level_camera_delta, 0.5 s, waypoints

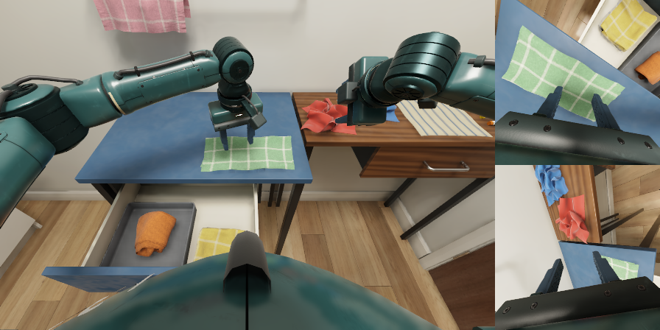R 214 255 411, 0 70 72, 0 72 -70, 56. L -25 353 399, 1 99 10, -95 4 -32, 56. Base. Head 0 48. Camera 593, 0 74 67, 100 0 0

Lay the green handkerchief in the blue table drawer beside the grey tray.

R519483521509500500500 L526527522489537502500 B500500500 E500500
